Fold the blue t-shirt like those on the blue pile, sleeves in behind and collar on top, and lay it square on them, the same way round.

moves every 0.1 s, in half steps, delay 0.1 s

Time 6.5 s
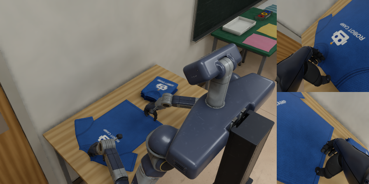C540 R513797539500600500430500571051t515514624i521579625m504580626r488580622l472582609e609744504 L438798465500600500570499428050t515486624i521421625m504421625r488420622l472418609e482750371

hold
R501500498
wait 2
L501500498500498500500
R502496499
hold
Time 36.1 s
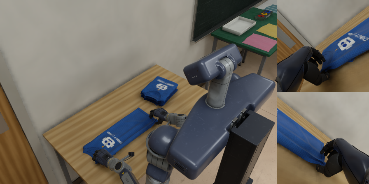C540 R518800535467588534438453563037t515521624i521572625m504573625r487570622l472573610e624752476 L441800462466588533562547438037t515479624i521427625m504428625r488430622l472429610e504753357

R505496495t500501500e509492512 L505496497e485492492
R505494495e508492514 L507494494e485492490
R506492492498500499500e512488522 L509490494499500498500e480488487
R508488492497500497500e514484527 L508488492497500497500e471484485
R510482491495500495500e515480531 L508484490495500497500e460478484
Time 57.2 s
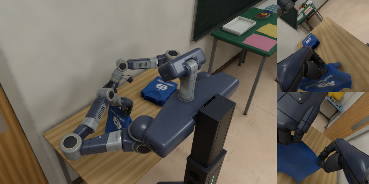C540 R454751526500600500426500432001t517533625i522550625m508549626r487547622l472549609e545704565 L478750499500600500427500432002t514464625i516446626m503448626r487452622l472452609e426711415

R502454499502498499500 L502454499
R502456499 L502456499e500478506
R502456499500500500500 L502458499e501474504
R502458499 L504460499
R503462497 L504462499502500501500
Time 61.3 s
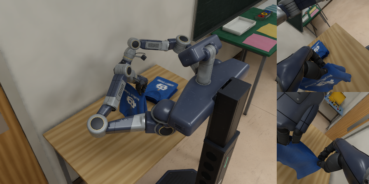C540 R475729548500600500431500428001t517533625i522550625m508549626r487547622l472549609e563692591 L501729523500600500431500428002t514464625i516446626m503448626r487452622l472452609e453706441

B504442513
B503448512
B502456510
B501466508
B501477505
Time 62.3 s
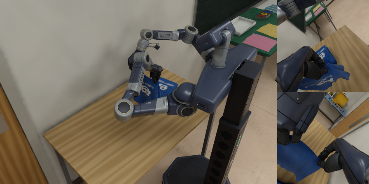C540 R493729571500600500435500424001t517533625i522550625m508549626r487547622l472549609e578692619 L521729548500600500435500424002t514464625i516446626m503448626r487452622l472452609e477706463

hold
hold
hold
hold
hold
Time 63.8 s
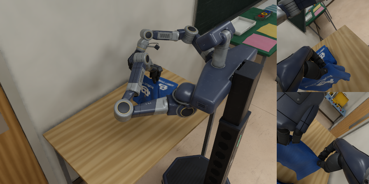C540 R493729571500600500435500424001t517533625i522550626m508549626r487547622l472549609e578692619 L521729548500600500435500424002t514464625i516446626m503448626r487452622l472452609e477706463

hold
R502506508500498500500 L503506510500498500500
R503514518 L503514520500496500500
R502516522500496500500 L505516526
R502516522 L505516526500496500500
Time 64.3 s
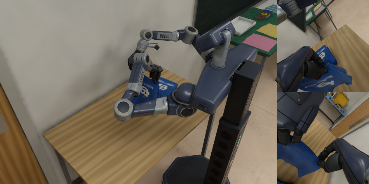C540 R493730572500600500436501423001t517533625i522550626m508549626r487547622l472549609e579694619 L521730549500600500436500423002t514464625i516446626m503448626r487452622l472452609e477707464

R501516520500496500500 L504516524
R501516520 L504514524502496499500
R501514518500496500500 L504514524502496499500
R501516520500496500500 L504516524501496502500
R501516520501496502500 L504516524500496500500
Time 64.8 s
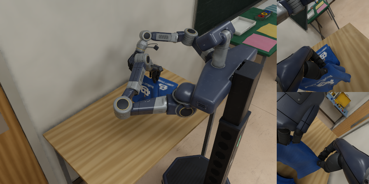C540 R493735578500600500438500421001t517533625i522550626m508549626r487547622l472549609e579698620 L521735556500600500438500421002t514464625i516446626m503448626r487452622l472452609e477708470

R504514522 L504514524500496500500e499500521
R510510522500498500500 L511510524e500492525
R517506524 L519506524e501490527
R521504523498500501500e520506511 L521504523e504494530
R521500523e522498511 L521502523499500502500
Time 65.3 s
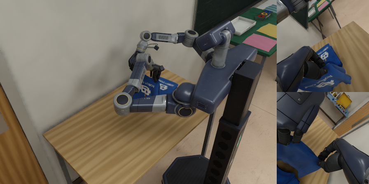C540 R494739585500600500441500420001t517533625i522550626m508549626r487547622l472549609e581701622 L523739564500600500441500420002t514464625i516446626m503448626r487452622l472452609e476707476

R521502523499500502500 L521502523
R521504523 L521504523
R519504524498500501500 L519504524499500502500
R519508524496500501500 L521506523497500503500
R521508523497500503500 L521506523
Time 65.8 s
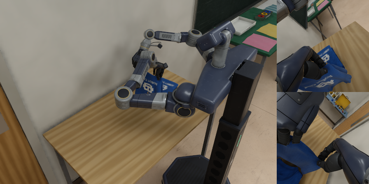C540 R499740592499600498440498420001t517533625i522550626m508549626r487547622l472549609e588702626 L528740571499600498440498420002t514464625i516446626m503448626r487452622l472452609e477705485

R521506523497500503500 L519506524499498502500
R521506523 L520508521497498503500
R520506521496500501500e521508507 L520508521497500503500e509490533
R518510522497500503500e519510507 L518510522497500503500e511488534
R516514521497500503500e518516505 L518514520497500503500
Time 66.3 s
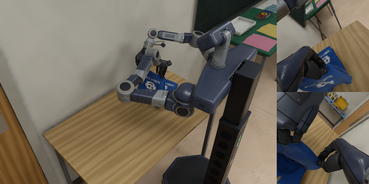C540 R504743599496600495440494420001t517533625i522550626m508549626r487547622l472549609e594706628 L533743578496600495441494420002t514464625i516446626m503448626r487452622l472452609e480703495

R515518519497500503500e518518505 L515516519
R515518519497500503500 L515518519497500503500
R515518517497498503500 L515520517497500503500
R517520516496500501500 L517520516497500503500
R517520516497500503500 L515518517497500503500
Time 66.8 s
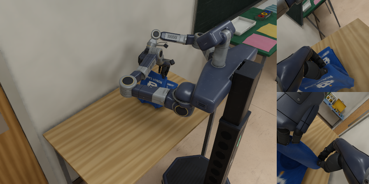C540 R508748605493599491441489420001t517533625i522550626m508549626r487547622l472549609e600711630 L537748584494599491441489420002t514464625i516446626m503448626r487452622l472452609e482702503

R515518517497500503500 L515520517497500503500
R515518519497500503500 L515520517497500503500
R515520517497500503500 L515518517497500503500
R515522517495500503500 L515520517497500505500
R515520517495500503500 L515520517497500505500
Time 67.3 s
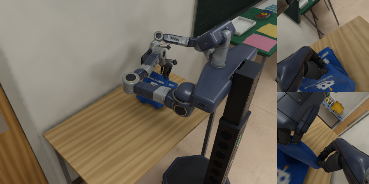C540 R512753610491599488441485421001t517534625i522550626m508549626r487547622l472549609e605717631 L541753588491599488441485421002t514464625i516446626m503448626r487452622l472452609e486704511

R515520517497500503500e513512501 L515520517497500503500
R515520517497500503500 L515520517495500503500e520500530
R514520515497500503500 L514520515495500503500
R512518513495500503500 L514518515497500503500
R508510508
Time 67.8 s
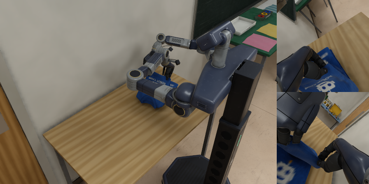C540 R516760615487598483442479421001t517534625i522550626m508549626r487547622l472549609e609722631 L545759594487598483442479422002t514464625i516446626m503448626r487452622l472452609e491704519

L502502499
hold
hold
hold
hold
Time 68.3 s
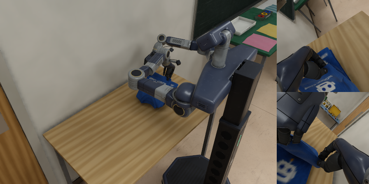C540 R517761617487597482442477422001t517534625i522550626m508549626r487547622l472549609e610724630 L546761595487597482442478422002t514464625i516446626m503448626r487452622l472452609e493705521

hold
R499498496
hold
hold
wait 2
R504504501 L504504501499498502500
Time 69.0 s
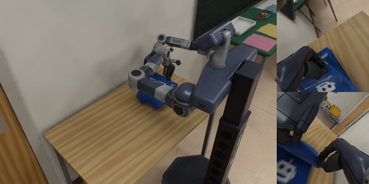C540 R517761617487597482442477422001t517534625i522550626m508549626r487547622l472549609e610724630 L546761595487597482442478422002t514464625i516446626m503448626r487452622l472452609e492705521

R508508506499498502500 L508508506
R511512509 L509512510497500503500
R511512511497500503500 L509514510497500503500
R512516513497500503500 L511516511497500503500
R514516515497500503500 L514516513497500503500
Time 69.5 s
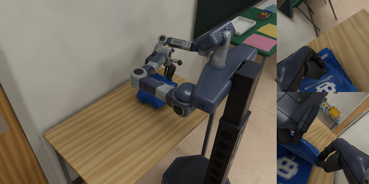C540 R519764619485597480443474422001t517534625i522550626m508549626r487547622l472549609e611726630 L548764598485597479443474422002t514464625i516446626m503448626r487452622l472452609e495706525

R514518515495500503500 L514518515497500503500
R515518517495500503500 L515518517497500503500
R515520519497500503500e501508498 L515520519497500503500
R515520519497500503500 L515522519495500505500
R515520519495500503500 L516522521495500505500
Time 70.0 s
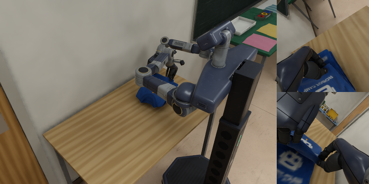C540 R523770625482595476444470423001t517534625i522550626m508549627r487547622l472549609e613730629 L552770603482595475444469423002t514464625i516446626m503448626r487452622l472452609e502708531

R515522519495500503500 L518522520497500503500
R516522521495500503500 L517522518497500503500
R517520518497500503500 L515520519497500503500
R515518519497500503500 L515518519497500503500e537504523
R515518519497500503500 L515518517497498503500
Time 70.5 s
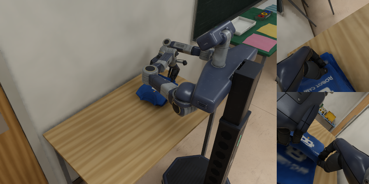C540 R527776631479593471445464425001t517534625i522551626m508550627r487547622l472549609e614734628 L556776609479593471445464425002t514464625i516446626m503448626r487452622l472452609e511711538

R515516517497500503500 L515516517497500505500
R514514515497500503500 L515516517497500505500
R514512515497500503500 L512512515497500503500
R512512513 L512510513
R509510510498500501500 L511508509499500502500
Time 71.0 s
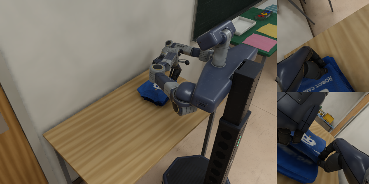C540 R531780636476591467446459426001t517534625i522551626m508550627r487547622l472549609e613736627 L560780615476591467446459426002t514463625i516446626m503448625r487452622l472452609e522713544

R508506508499500502500 L508508508499500502500
R505502503
R504500499500500500500
hold
hold
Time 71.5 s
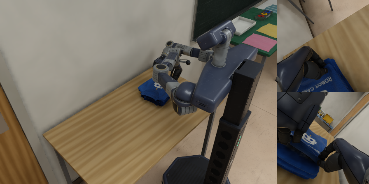C540 R532782638475591466446458427001t517534625i522551626m508550627r487547622l472549609e612737627 L561782616475591466446458427002t514463625i516446626m503448625r487452622l472452609e527714546

L501498498
hold
hold
R502502501 L504502501
R505504505498500501500 L507506504
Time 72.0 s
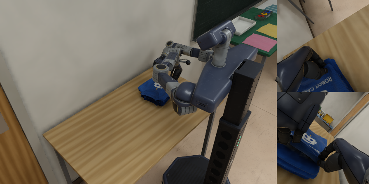C540 R532782638475591466446458427001t517534625i522551626m508550627r487547622l472549609e612737627 L561782617475591466446458427002t514463625i516446626m503448625r487452622l472452609e527714546

R508506506 L510508506
R508508508 L510508506
R508506506 L508508506
R507504502 L505506505500500500500
R504502501 Li503520491
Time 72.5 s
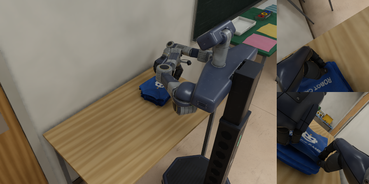C540 R534784640475590465446457427001t517534625i522551626m508550627r487547622l472549609e611737626 L564785619475591466446458427002t514463625i516446626m503448626r487452622l472452609e532716547

hold
L501498496500500500500
hold
hold
R501498498502500499500t502533486 Lt503467485i499519492l500499500
Rt500522491i498491495m496496496r499507501l499506501 Lt502478491i500510496m501502498r500494500l498494501
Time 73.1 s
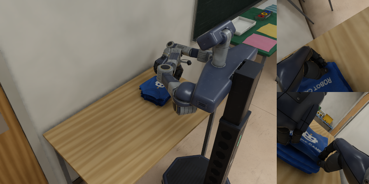C540 R534785641475590466446457427001t517534625i522551626m508550627r487547622l472549609e610737626 L564785619475591466446458427002t516464625i520447626m503448626r487452622l472452609e534716547

R501498496t498501498i499509500m497511499r499516501l498516501 Lt500500498i501492500m501489500r499485501l498484501
Rt498486500i500521500m498524501r499524500l499523501 Lt499517500i500481499m501479500r500477500l500477501
Rt499482500i499520499m499518499r500516500l501521499 Lt499520500i500481499m500481500r501483500l502479499
R501498498i499516499m499512498r502508499 Li500486499m500487499r501492499l502488499
R503496497t500494500i500506500m499505499r501506499l502505499 L501498498t500506500i500495500m500496500r501494499l501494499
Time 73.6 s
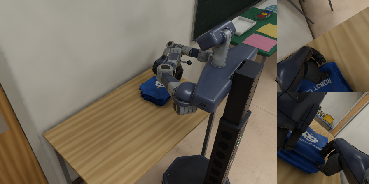C540 R534785641475591466446458427034t515522624i521571625m504571626r486570622l471574610e611737626 L564785619475591466446458427036t515479625i521428625m504428626r487430622l472427610e534716547

R504496499t500499500m500503500 L501496498t500501500m500499500r500496499
R502494499502500499500r500504500 L502494499501502498500t500499500
R502492499503500497500 L502492499503502497500
R504490501503500497500e502486508 L502490501503500497500
R505486503503500497500 L505486503503498497500
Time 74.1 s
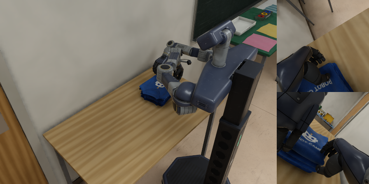C540 R535784642476591467446460426041t515519624i521575626m504574625r488575621l473577609e611736627 L564784620476591467445459427041t515481624i521425626m504425625r487425621l472423609e533716547

R507478504505500497500 L507480502505500497500
R507472504509500495500 L507474502507500496500
R505468503511500493500 L502468501509500494500e480482495
R502462499510500491500 L501462502512500491500
R501456496512500491500 L499456498514500490500
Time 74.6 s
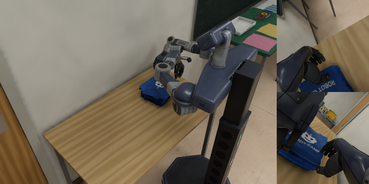C540 R536777644481595474444468424041t515519624i521575626m504574625r488575621l473577609e614731629 L566777622480594473444467424041t515481624i521425626m504425625r487425621l472423609e530714547

R500450494514500490500 L500450494514500490500
R497446490514500490500 L497446490514500490500
R492444488514500490500e500456508 L492444488514500490500
R489440482514500490500 L489442482513500488500e452480476
R490444480514500490500 L489446482513500488500e453480471
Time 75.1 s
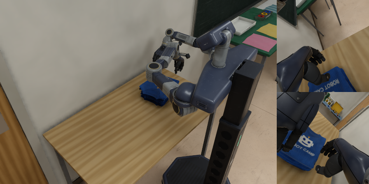C540 R536763643490599487442483421041t515519624i521575626m504574625r488575621l473577609e617722631 L565763621490599486441483421041t515481624i521425626m504425625r487425621l472423609e517709542

R494466487509500494500 L492466488509500494500
hold
hold
hold
R507496496500506500500t500496500i500504500m500504500r500504500l500504500 L491496484500496500500t500504500i500496500m500496500r500496500l500496500
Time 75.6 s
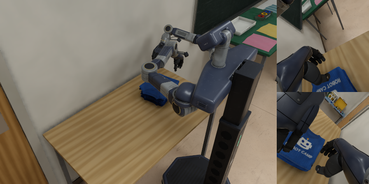C540 R535758641494599492441490420041t515519624i521575626m504574625r488575621l473577609e616716632 L564758620494599491441489420041t515481624i521425626m504425625r487425621l472423609e511706538

R514490492502512499500t500488500i500512500m500513500r500512500l500513500 L479490468502492499500t500512500i500488500m500488500r500487500l500488500
R519488493502514499500t500480500i500520500m500520500r500516501l500519497 L473488462502490499500t500520500i500480500m500482500r500484501l500482497
R521488494501516498500t500477500i499521500m500524500r500523500l500519494 L473488460502490499500t500523500i500479500m500479500r500481500l500481494
R526488495501518498500t500481499i500519498m500519500r500518500l500514493 L470486456502488499500t500518499i500481498m500480499r500481500l501489495
R528488497500520500500t500489498l500508496 L465484454501486498500t500512498l500493496e457484458
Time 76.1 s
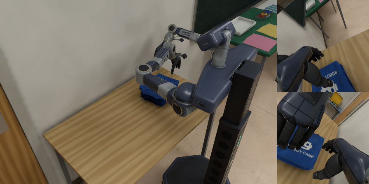C540 R539756640495600493431492428089t515495625i521599626m504599626r488598622l473598606e624715631 L558755612495600492447491416087t515504625i521402626m504403626r487405622l472402606e502704531

R530486496499522498500r500506499l499505497 L461484448502486499500m500494500r500492499l500494497e458478453
R531484494501524498500l499503498 L460484444502486499500l499495497e459480449
R533484493501526498500m500501500 L458484443502484499500e460480443
R533484493501526498500t500499500r500501500 L457482439502484499500
R536484494501526498500 L454482438502484499500
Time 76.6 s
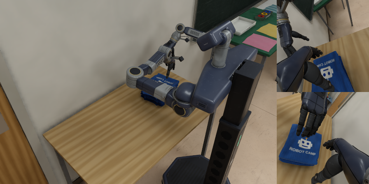C540 R548752640495600495417493445096t515488623i521606624m504606626r487607621l473601604e638714629 L547751598497600494460493409096t515512623i521394624m504394626r487393621l473399604e490699517

R536484494501526498500e547482483 L454482438501482498500
R536484494501526498500 L454482438501482498500e472482429
R536482494501528498500 L454482438502484499500e476480426
R536482494501528498500 L454482438502484499500e480484425
R535484493501526498500 L455482440502484499500
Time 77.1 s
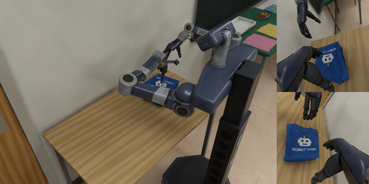C540 R557748639496600498406496466096t515488623i521606624m504606626r487607621l473601604e652709623 L535747583499600496474496404096t515512623i521394624m504394626r487393621l473399604e481694496

R533486493501524498500 L456482444502484499500
R530486496499524498500 L458484445500484500500
R528486497499522498500 L461484448500486500500e496496433
R528486495501520498500 L464486452502486499500e497510436
R526486495501518498500 L469488455502488499500e496528445
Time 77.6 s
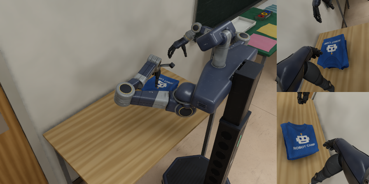C540 R566744639498600499400498491096t515488623i521606624m504606626r487607621l473601604e663705616 L522742567499600499490499400096t515512623i521394624m504394626r487393621l473399604e478692476

R524488496501518498500 L472488458502490499500
R520492497501516498500 L474490464500490500500
R517492495500512500500 L478492471500492500500
R510494497500506500500 L489494482500496500500
hold
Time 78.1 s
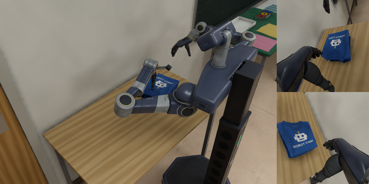C540 R572742638499600500400499505096t515488623i521606624m504606626r487607621l473601604e669701611 L515739557500600500500500400096t515512623i521394624m504394626r487393621l473399604e479697462

hold
hold
hold
Le495520505
Le491546511
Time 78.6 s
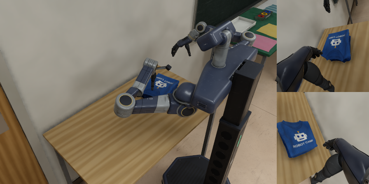C540 R572742638500600500400500505096t515488623i521606624m504606626r487607621l473601604e669701610 L515739557500600500500500400096t515512623i521394624m504394626r487393621l473399604e479697461

L499500498e491550513
hold
hold
hold
B499500500
B491500500
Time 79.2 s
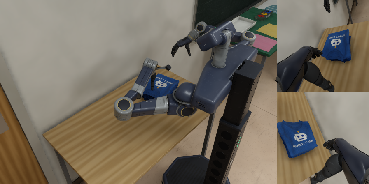C540 R572742638500600500400500505096t515488623i521606624m504606626r487607621l473601604e669701610 L515739557500600500500500400096t515512623i521394624m504394626r487393621l473399604e477704463

B478500500
B463500500
B452500500
B445500500
B443500500
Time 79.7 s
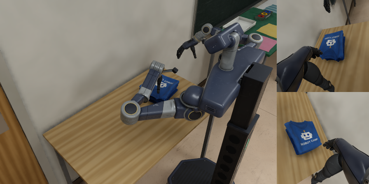C540 R583742629500600500400500505096t515488623i521606624m504606626r487607621l473601604e681701601 L526739548500600500500500400096t515512623i521394624m504394626r487393621l473399604e489704454

R496502501 B445500500
B451500500
B460500500
B473500500
B488500500
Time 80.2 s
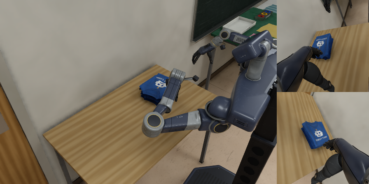C540 R606741611500600500400500505096t515488623i521606624m504606626r487607621l473601604e702701584 L549739530500600500500500400096t515512623i521394624m504394626r487393621l473399604e511704437

hold
hold
B500500500
hold
hold
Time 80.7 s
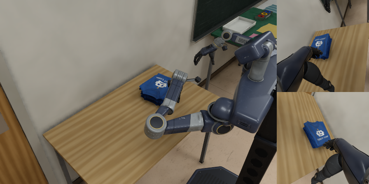C540 R607742610500600500400500505096t515488623i521606624m504606626r487607621l473601604e705701582 L550740529500600500500500400096t515512623i521394624m504394626r487393621l473399604e513704435

hold
hold
hold
hold
hold
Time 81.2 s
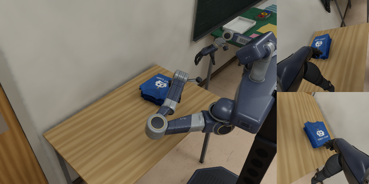C540 R608742609500600500400500505096t515488623i521606624m504606626r487607621l473601604e705701582 L551739528500600500500500400096t515512623i521394624m504394626r487393621l473399604e514704435

hold
hold
hold
hold
hold
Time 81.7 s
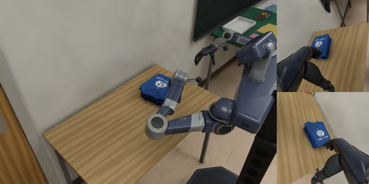C540 R608742609500600500400500505096t515488623i521606624m504606626r487607621l473601604e705701581 L551739528500600500500500400096t515512623i521394624m504394626r487393621l473399604e514704435

done
